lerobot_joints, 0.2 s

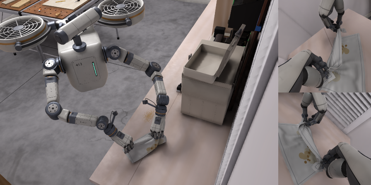R joints 67 10 -93 74 51 -39 26, 493 108 85, 6 4 -100, 64 77 7, 0, tips 18 53 119, 18 62 127, 4 50 121, -12 52 122, -28 54 109. L joints 22 54 -25 87 75 -57 -33, 468 287 84, 0 1 -100, -78 63 1, 0, tips 16 -46 121, 21 -61 125, 3 -58 125, -12 -54 122, -28 -55 109. Torso joints 743. Camera 1235 44 1207, -71 16 -69, 30 95 -9
{"right_j1.pos": 67.0, "right_j2.pos": 10.2, "right_j3.pos": -92.9, "right_j4.pos": 73.7, "right_j5.pos": 51.3, "right_j6.pos": -39.2, "right_j7.pos": 26.3, "right_grip.pos": 0, "right_thumb_x.pos": 17.6, "right_thumb_y.pos": 52.9, "right_thumb_z.pos": 119.3, "right_index_x.pos": 18.4, "right_index_y.pos": 62.2, "right_index_z.pos": 126.5, "right_middle_x.pos": 4.2, "right_middle_y.pos": 50.1, "right_middle_z.pos": 121.2, "right_ring_x.pos": -12.1, "right_ring_y.pos": 51.8, "right_ring_z.pos": 121.8, "right_little_x.pos": -27.7, "right_little_y.pos": 53.6, "right_little_z.pos": 109.3, "left_j1.pos": 21.7, "left_j2.pos": 53.9, "left_j3.pos": -25.3, "left_j4.pos": 86.7, "left_j5.pos": 75.1, "left_j6.pos": -56.9, "left_j7.pos": -32.8, "left_grip.pos": 0, "left_thumb_x.pos": 16.5, "left_thumb_y.pos": -46.4, "left_thumb_z.pos": 121.1, "left_index_x.pos": 21.1, "left_index_y.pos": -60.7, "left_index_z.pos": 125.5, "left_middle_x.pos": 3.3, "left_middle_y.pos": -57.9, "left_middle_z.pos": 124.8, "left_ring_x.pos": -12.3, "left_ring_y.pos": -53.6, "left_ring_z.pos": 121.7, "left_little_x.pos": -27.5, "left_little_y.pos": -55.1, "left_little_z.pos": 108.9, "t1.pos": 742.8}

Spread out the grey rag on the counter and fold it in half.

{"right_j1.pos": 68.4, "right_j2.pos": 8.3, "right_j3.pos": -94.9, "right_j4.pos": 71.7, "right_j5.pos": 61.0, "right_j6.pos": -42.2, "right_j7.pos": 17.0, "right_grip.pos": 0, "right_thumb_x.pos": 19.3, "right_thumb_y.pos": 70.5, "right_thumb_z.pos": 109.0, "right_index_x.pos": 19.8, "right_index_y.pos": 39.3, "right_index_z.pos": 117.8, "right_middle_x.pos": 4.4, "right_middle_y.pos": 50.6, "right_middle_z.pos": 121.5, "right_ring_x.pos": -12.1, "right_ring_y.pos": 51.7, "right_ring_z.pos": 121.8, "right_little_x.pos": -27.7, "right_little_y.pos": 53.6, "right_little_z.pos": 109.4, "left_j1.pos": 20.0, "left_j2.pos": 54.9, "left_j3.pos": -26.1, "left_j4.pos": 88.3, "left_j5.pos": 75.7, "left_j6.pos": -58.0, "left_j7.pos": -34.6, "left_grip.pos": 0, "left_thumb_x.pos": 18.8, "left_thumb_y.pos": -68.9, "left_thumb_z.pos": 109.0, "left_index_x.pos": 20.0, "left_index_y.pos": -42.0, "left_index_z.pos": 118.0, "left_middle_x.pos": 4.1, "left_middle_y.pos": -49.1, "left_middle_z.pos": 120.7, "left_ring_x.pos": -12.3, "left_ring_y.pos": -54.4, "left_ring_z.pos": 121.7, "left_little_x.pos": -27.5, "left_little_y.pos": -55.1, "left_little_z.pos": 108.9, "t1.pos": 742.8}
